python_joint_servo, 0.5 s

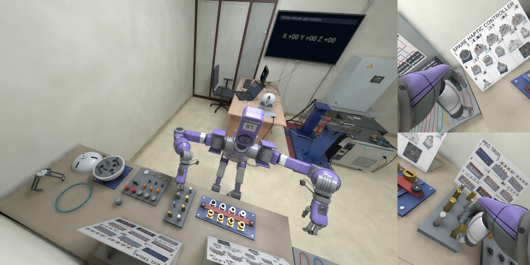R joints 146 89 -98 129 73 -71 43, 469 -331 82, 0 0 -100, 100 -2 0, 22, tips 15 30 123, 23 67 125, 6 67 125, -10 40 65. L joints 150 72 -78 100 86 -89 28, 530 354 243, 0 0 -100, -100 0 0, 50, tips 15 -14 124, 24 -80 125, 6 -79 125, -10 -40 66. Torso joints 256. Base. Camera 961 -102 1000, -75 -21 -63, -31 95 6
right.servo_j([2.555, 1.559, -1.717, 2.247, 1.268, -1.235, 0.758])
right.gripper.move(0.022)
right.move_thumb(0.015, 0.030, 0.123)
right.move_index(0.023, 0.067, 0.125)
right.move_middle(0.006, 0.067, 0.125)
right.move_ring(-0.010, 0.040, 0.065)
left.servo_j([2.625, 1.248, -1.369, 1.747, 1.494, -1.561, 0.495])
left.gripper.move(0.050)
left.move_thumb(0.015, -0.014, 0.124)
left.move_index(0.024, -0.080, 0.125)
left.move_middle(0.006, -0.079, 0.125)
left.move_ring(-0.010, -0.040, 0.066)
torso.move(0.256)
base.move(0.000, 0.000, 0.000)

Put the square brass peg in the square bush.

right.servo_j([2.536, 1.565, -1.726, 2.253, 1.246, -1.214, 0.765])
right.gripper.move(0.000)
right.move_thumb(0.015, 0.034, 0.125)
right.move_index(0.024, 0.057, 0.126)
right.move_middle(0.006, 0.058, 0.126)
right.move_ring(-0.010, 0.040, 0.066)
left.move_middle(0.006, -0.080, 0.125)
